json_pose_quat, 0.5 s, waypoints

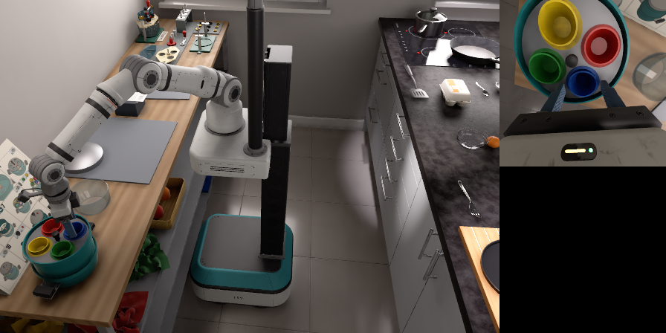R 438 577 158, 0 0 -100, 43 -90 0, 65. Base. Camera -191 1341 1106, 9 -75 -66, -99 -11 -1
{"arm": {"position": [0.438, 0.577, 0.158], "rotation": [0.001, 0.975, 0.222, -0.002], "gripper": 0.065}, "base": [0.000, 0.000, 0.000]}

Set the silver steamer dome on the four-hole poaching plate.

{"arm": {"position": [0.506, 0.426, 0.171], "rotation": [0.003, 0.976, 0.220, -0.002], "gripper": 0.031}}
